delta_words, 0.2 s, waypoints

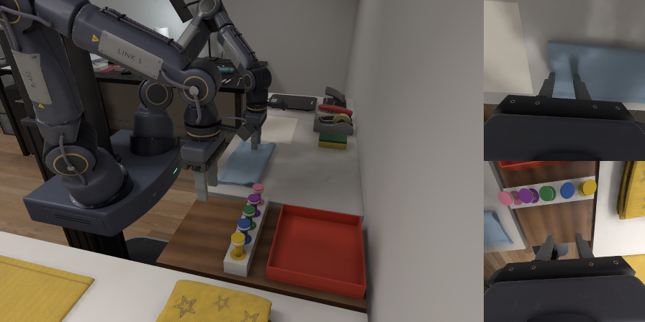R -74 385 545, 0 100 -1, -29 -1 -96, 44. L 46 503 978, 0 100 0, -29 0 -96, 36. Base. Camera 529, 0 51 86, 100 1 0

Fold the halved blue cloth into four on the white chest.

R right 0 tipaway 0 L left 8 down 3 near 2 ccw 2 B500500500
